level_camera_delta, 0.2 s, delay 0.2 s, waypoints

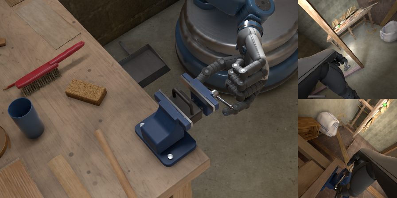R 61 875 628, -81 0 -59, 58 12 -81, 56, tips 22 13 177, 22 119 178, 9 62 105, -14 57 94, -30 55 85. L 508 711 1015, 0 100 0, -64 0 76, 136, tips 21 16 175, 30 -148 177, 6 -149 178, -18 -150 173, -40 -147 146. Camera 1654, -10 81 58, 99 12 0

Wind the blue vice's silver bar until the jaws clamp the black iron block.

R500500500499500499500t500500500i500500500m499500501r500500500l501500500 L501500500500500500500t500500500
